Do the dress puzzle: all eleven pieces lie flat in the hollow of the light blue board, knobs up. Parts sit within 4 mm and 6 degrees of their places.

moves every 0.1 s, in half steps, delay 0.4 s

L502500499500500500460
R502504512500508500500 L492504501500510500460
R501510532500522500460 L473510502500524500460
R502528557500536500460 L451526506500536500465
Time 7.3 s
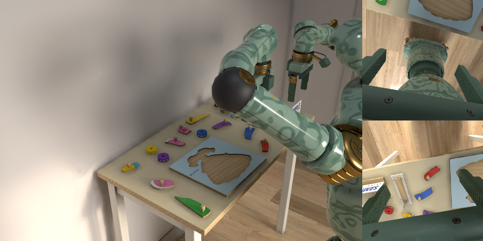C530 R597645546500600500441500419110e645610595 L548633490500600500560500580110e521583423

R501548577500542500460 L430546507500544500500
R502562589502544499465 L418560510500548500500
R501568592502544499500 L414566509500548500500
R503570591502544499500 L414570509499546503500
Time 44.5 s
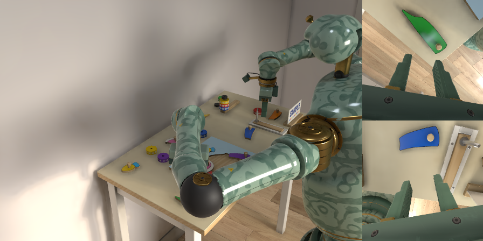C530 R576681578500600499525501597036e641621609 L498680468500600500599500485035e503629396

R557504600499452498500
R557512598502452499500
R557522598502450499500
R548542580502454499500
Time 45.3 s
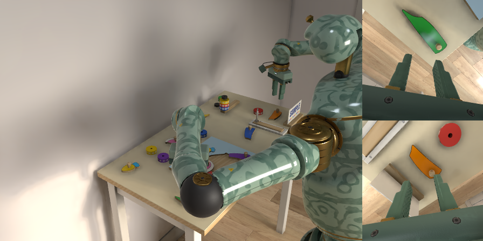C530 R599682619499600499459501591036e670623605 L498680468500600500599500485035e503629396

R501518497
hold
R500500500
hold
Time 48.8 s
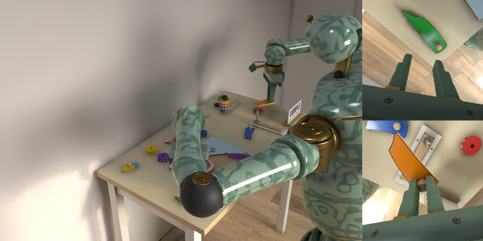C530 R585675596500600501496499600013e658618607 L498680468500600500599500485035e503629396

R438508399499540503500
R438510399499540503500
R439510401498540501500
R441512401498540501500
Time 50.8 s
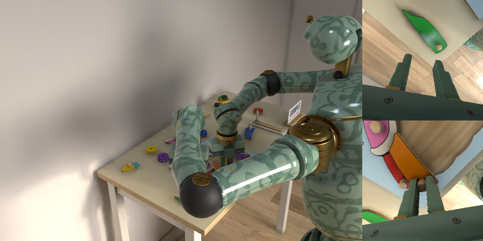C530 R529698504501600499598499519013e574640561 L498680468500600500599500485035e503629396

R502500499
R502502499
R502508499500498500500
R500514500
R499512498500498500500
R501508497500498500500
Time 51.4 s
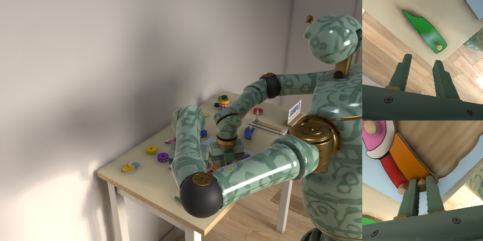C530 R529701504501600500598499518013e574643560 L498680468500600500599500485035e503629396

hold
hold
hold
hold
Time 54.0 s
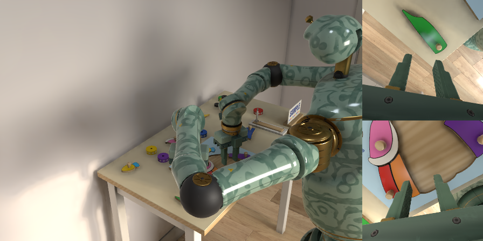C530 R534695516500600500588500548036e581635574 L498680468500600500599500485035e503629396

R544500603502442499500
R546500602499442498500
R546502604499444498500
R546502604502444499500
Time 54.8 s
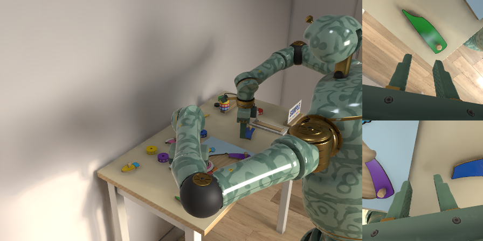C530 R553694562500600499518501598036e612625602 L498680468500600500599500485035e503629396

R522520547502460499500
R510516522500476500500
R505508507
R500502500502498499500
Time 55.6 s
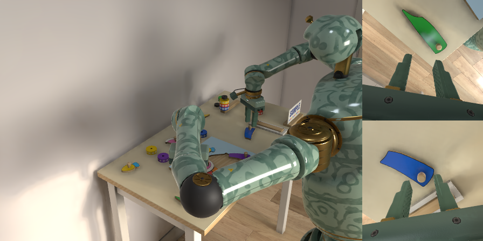C530 R565699589499600499458501591036e632624608 L498680468500600500599500485035e503629396

R502512499
R501524497498500501491
R501530497
R500526500
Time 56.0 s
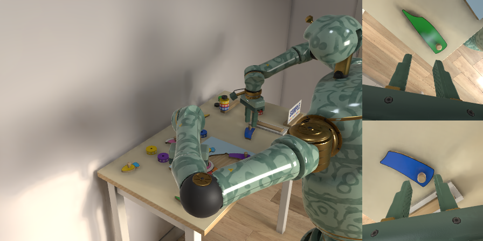C530 R565699589500600499458500591036e632624608 L498680468500600500599500485035e503629396

R502516499
hold
hold
R500498500500500500473
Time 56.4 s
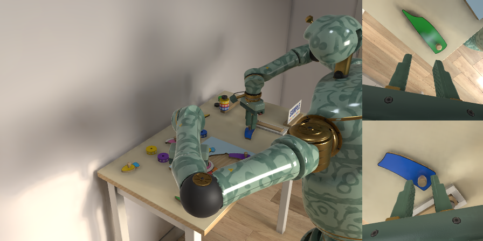C530 R565703589499600498458501591027e632626608 L498680468500600500599500485035e503629396

hold
hold
hold
hold
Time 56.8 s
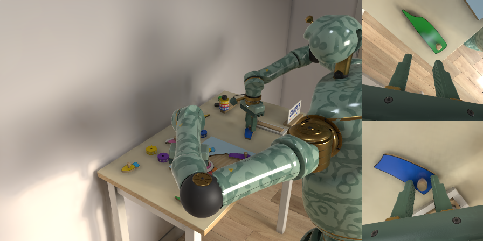C530 R565705589499600499458501591027e631627608 L498680468500600500599500485035e503629396

hold
R502476499500500500506
R500454496500504500500
R493446477501524502500
R487454454502548499500
R482468430502564499500
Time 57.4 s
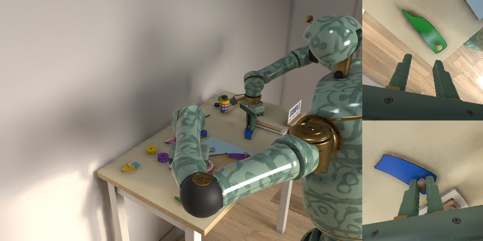C530 R565705589499600498458501591012e631627608 L498680468500600500599500485035e503629396

R477478412500572500500
R476486402498576501500
R474490399498576501500
R473492395500576500500
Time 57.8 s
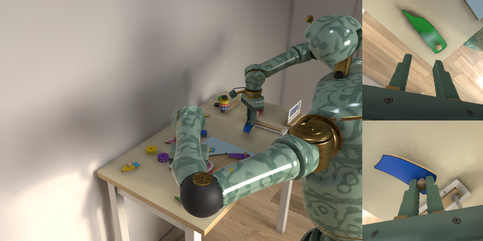C530 R564695584499600499474500596012e630623607 L498680468500600500599500485035e503629396

R473492395500576500500
R473496397498576501500
R475498396498576501500
R477502400498576501500
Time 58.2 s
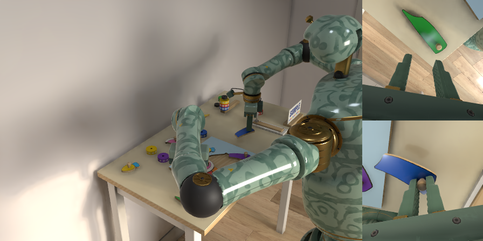C530 R559692565499600500526500597013e619625604 L498680468500600500599500485035e503629396

R477506406498574501500
R482516424498568501500
R488528445500556500500
R494538472500534500500
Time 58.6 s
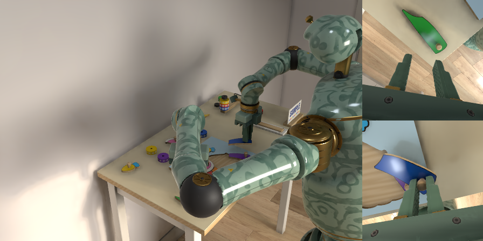C530 R553691543500600500572500569013e602631596 L498680468500600500599500485035e503629396

R498542490
R502528499
hold
hold
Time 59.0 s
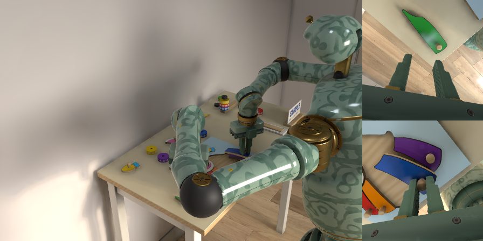C530 R549695527500600500596500528013e591638586 L498680468500600500599500485035e503629396

hold
R500500500
R500502500500498500500
R500508500
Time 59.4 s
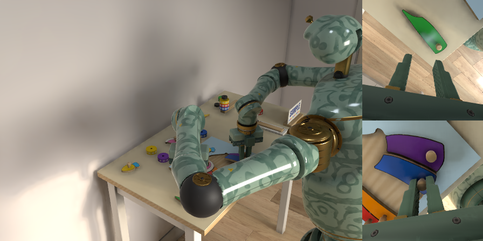C530 R549701526500600499597500522013e591642585 L498680468500600500599500485035e503629396

R500514500
R502512499
R504508500
hold
hold
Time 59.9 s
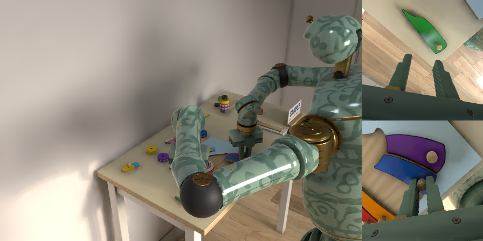C530 R549702526500600499597500523013e591643585 L498680468500600500599500485035e503629396

hold
R500498500500500500512
hold
hold
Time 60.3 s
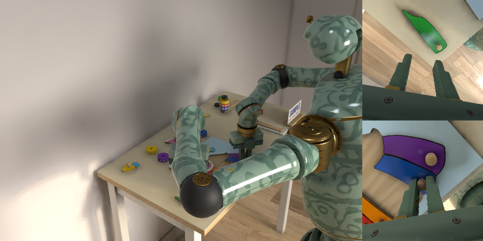C530 R549703526500600499597500523013e591644585 L498680468500600500599500485035e503629396

hold
R502488499 L508510499
R502468499 L521530498
R506452517501490502511 L533552496
R519450544500468500500 L539570496
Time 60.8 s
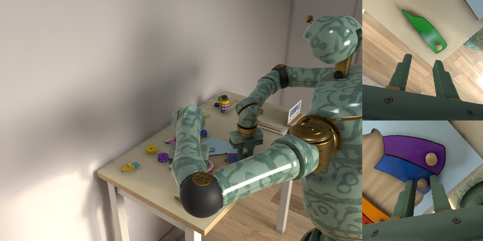C530 R549703526500600499597500523025e591644585 L498680468500600500599500485035e503629396

R529456570500454500500 L537572497
R537462586500450500500 L529562497
R540468594502450499500 L516540498
R541472596501452497500 L508516499
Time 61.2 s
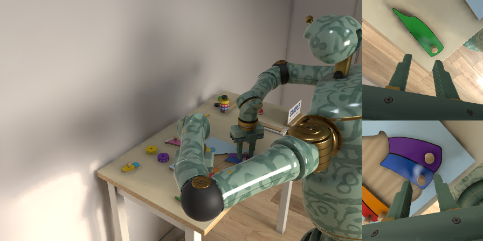C530 R550697529500600500596500528036e592640586 L503688468500600500599500485035e503631396

R541476596501454497500
R541476596500454500500
R542476598502454499500
R542478598501454497500
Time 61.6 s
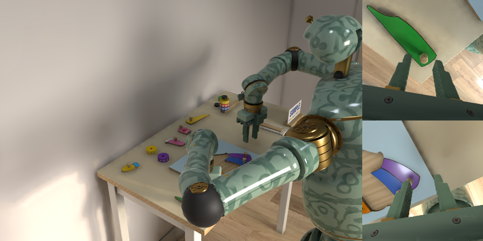C530 R558689547499600500580501561036e605631598 L508699468500600500599500485035e504635396

R539478596501452497500
R539480596502452499500
R542482598502452499500
R542484598502452499500
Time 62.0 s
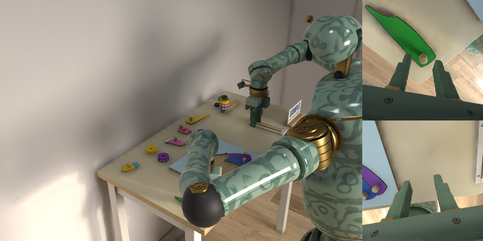C530 R566684567500600500556501583036e624624606 L508699468500600500599500485035e504636395

R540484594502452499500
R538488588501452497500
R532496573501456497500
R523504553502464499500
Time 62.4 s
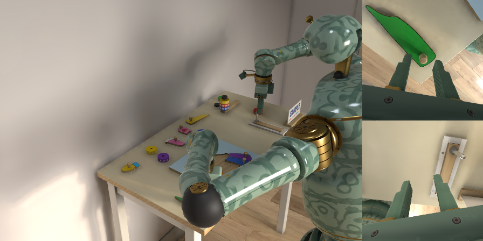C530 R573681584500600500528500596036e641620608 L508699468500600500599500485035e504636395

R514506531500474500500
hold
R501500502
R499500498502500499500
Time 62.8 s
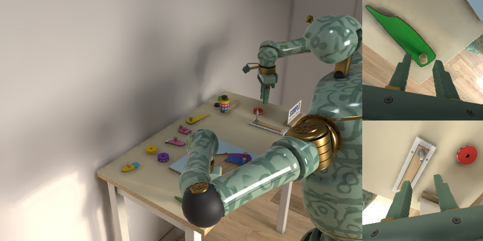C530 R581679604500600500492500600036e652618608 L508699468500600500599500485035e504636395

hold
hold
R500498500 L503514501501500502500
L503526501501500502492
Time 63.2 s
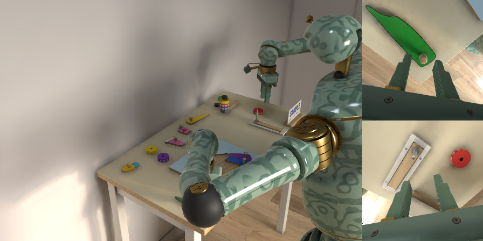C530 R582679606500600499484501599036e654619608 L508699468500600500599500485035e504636396

L501532502
L500526500
L502516499
hold
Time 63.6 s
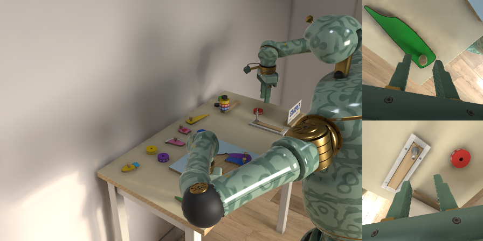C530 R582680606500600500484500599036e654618608 L508701468500600500599500485035e504636396

hold
L500498500500500500473
hold
hold
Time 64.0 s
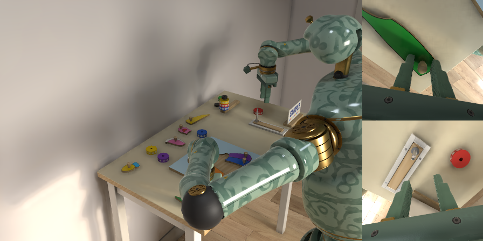C530 R582679606500600500484500599036e654618608 L508706468500600500599500485027e503638396

hold
hold
hold
L500476500500500500506
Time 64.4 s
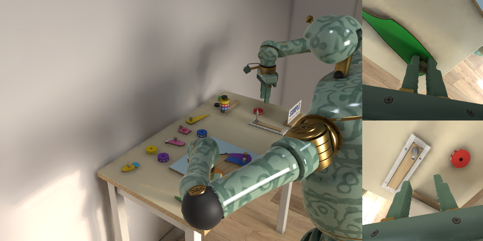C530 R582680606500600500484500599036e654618608 L508706468500600500599500485012e503638396

L504454505
L519444527500496500500
L538452554500494500500
L553466578500494500500
L561478588500494500500
L565486591500494500500
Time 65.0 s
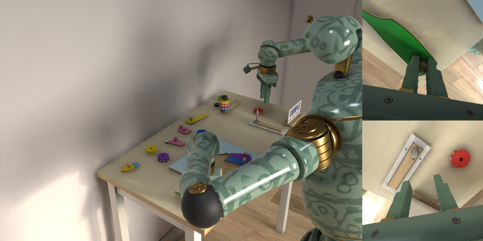C530 R582679606500600500484500599036e654618608 L508700469500600501599501485013e503637396

L565488591502492499500
L564492593502492499500
L565496593502494499500
L565498591502494499500
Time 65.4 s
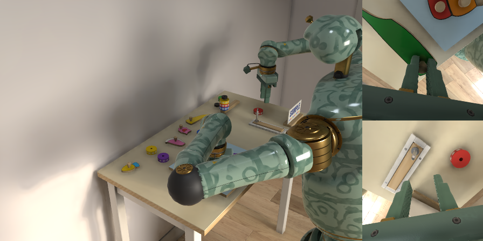C530 R582680606500600500484500599036e654618608 L518694482499600500599501489013e496637413

L562502590502492499500
L556516579502492499500
L546530564502494499500
L527540537
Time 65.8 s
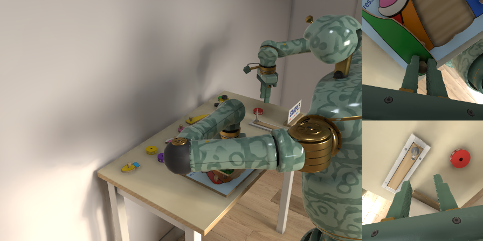C530 R582680606500600500484500599036e654618608 L533692504499600499600501495013e492636441

L509544514
L500530500
hold
L499500498
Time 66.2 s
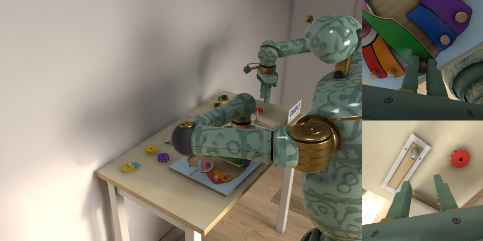C530 R582680606500600500484500599036e654618608 L543696519499600499600501500013e497637462

hold
hold
L501500497
L502502495500498500500
hold
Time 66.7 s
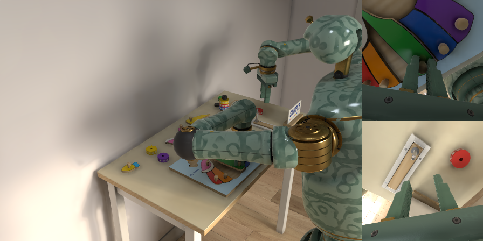C530 R582680606500600500484500599036e654618608 L544701520500600500600500500013e498641464

L501504497
L500508500
L500512500
L502510499
L503506497500502500500
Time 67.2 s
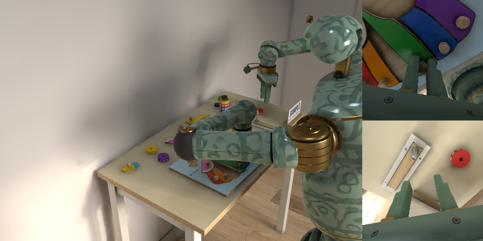C530 R582680606500600500484500599036e654618608 L544702519500600500600500501013e498642463

hold
hold
hold
L500500500500500500512
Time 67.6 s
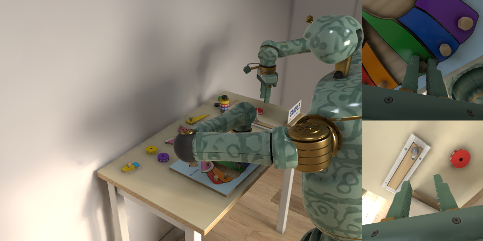C530 R582680606500600500484500599036e654618608 L544704519500600500600500500013e498643463

hold
hold
hold
L502486499
L502462499
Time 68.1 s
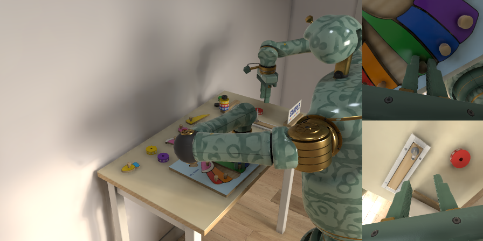C530 R582680606500600500484500599036e654618608 L544704519500600500600500500017e498643463

L483444489500496500511
L452442469500490500500e478460448
L423450450500488500500e475468418
L410458442500488500500e477472402
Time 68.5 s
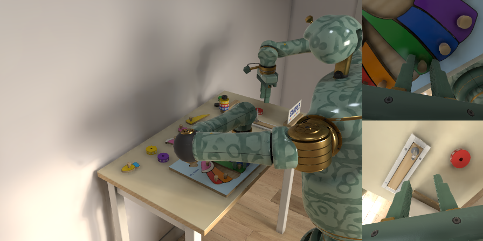C530 R582680606500600500484500599036e654618608 L544704519500600500600500500025e498643463

L406464439498488501500e483476399
L406466439498488501500
L404470440498488501500
L402470439500488500500
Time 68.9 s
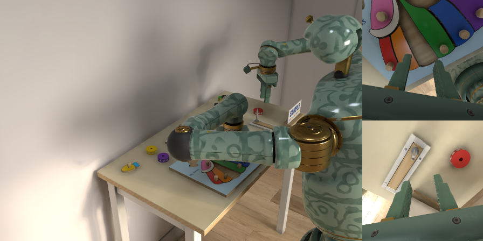C530 R582679606500600500484500599036e654618608 L533692512500600500600500506036e494635454

L404474438500488500500
L404476438498488501500
L406478439498488501500
L411482442498488501500
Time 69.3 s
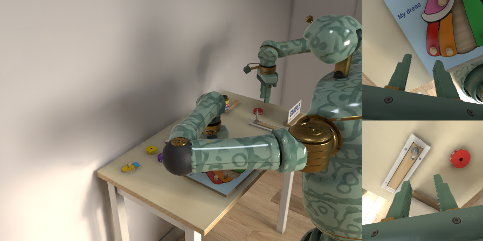C530 R582680606500600500484500599036e654618608 L513685500500600500599500515036e492630433

L423490450499488503500
L443500464501490502500
L465506477500492500500
L485504489
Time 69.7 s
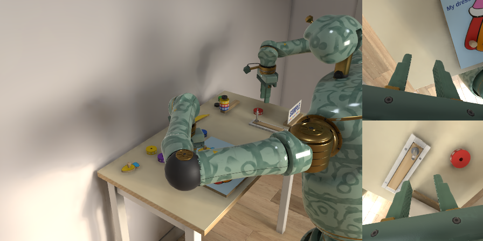C530 R582680606500600500484500599036e654618608 L493680488500600500597500523036e494628416

hold
hold
hold
hold
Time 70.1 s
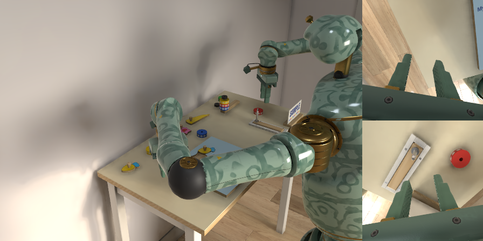C530 R582680606500600500484500599036e654618608 L483680481500600500596500530036e496629410

hold
L501498502
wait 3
B501500501
B504499503
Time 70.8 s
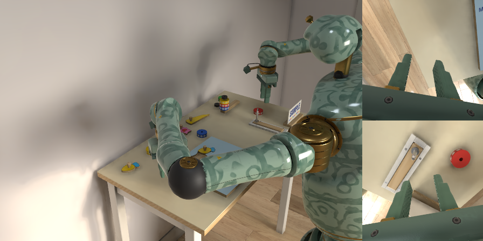C530 R582680606500600500484500599036e654618608 L482680481500600500596500530036e496629410

B508499506
B512498510
B516497513
B519497515
B521497516
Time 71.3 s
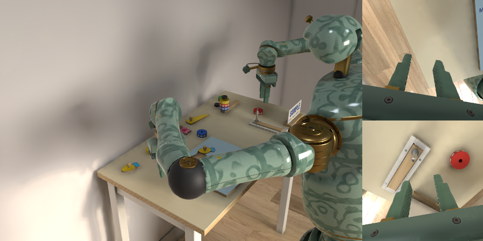C530 R581679607500600500483500599036e653618609 L482680481500600500595500530036e496629410

B522497517
L502500499 B522496518
B521496517
B520497515
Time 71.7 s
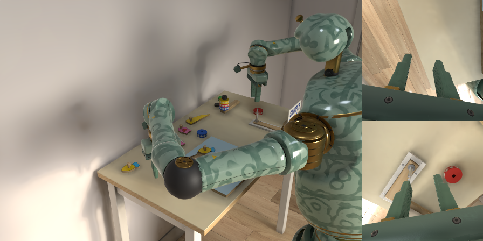C530 R571680610500600500480500598036e644618614 L477680480500600500594500534036e494629410

B517498513
B514498511
B510498508
B506499505
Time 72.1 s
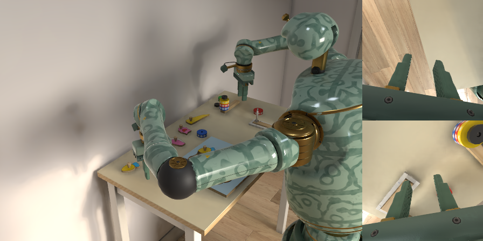C530 R557680614500600500475500597036e630618621 L470680480500600500592500538036e491629410

hold
hold
hold
hold
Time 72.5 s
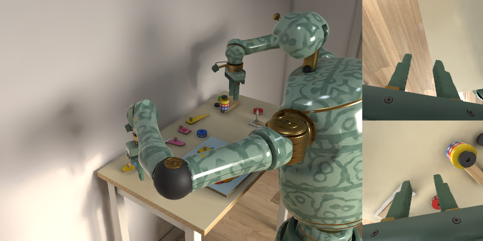C530 R549680615500600500472500596036e621618625 L466680479500600500591500541036e488629410

hold
hold
R482496486500498500500
R459494471
R435498452500496500500
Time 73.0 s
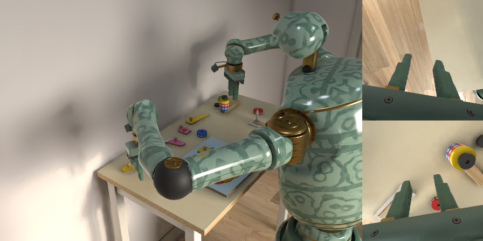C530 R549680615500600500472500596036e620618626 L466680479500600500591500541036e488629410

R420508441500494500500
R409516434
R406520433499496503500
R406522433499494503500
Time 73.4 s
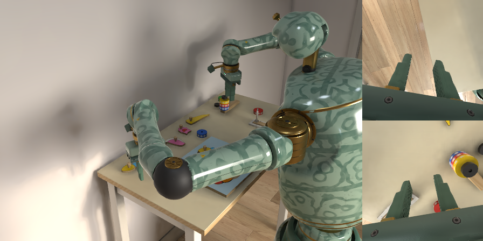C530 R543679612500600500471500596036e615618626 L466680479500600500591500541036e488629410

R409522434
R408524432501496502500
R408526432501494502500
R407530435
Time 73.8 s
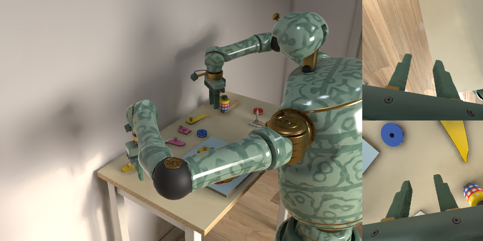C530 R525682598500600500467501595036e595619621 L466680479500600500591500541036e488629410

R409532436499496503500
R414532438499494503500
R423532444
R442534460501496502500
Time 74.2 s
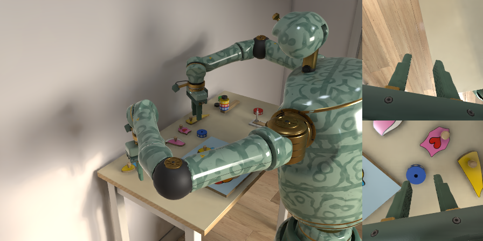C530 R508687586501600500464501593036e575622611 L466680479500600500591500541036e488629410

R465532475
R484520491501498504500
hold
hold
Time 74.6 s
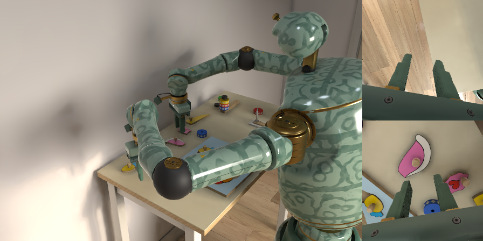C530 R488695572501600498461502592036e558628594 L466680479500600500591500541036e488629410

R501498502500500500500
hold
hold
R503512497
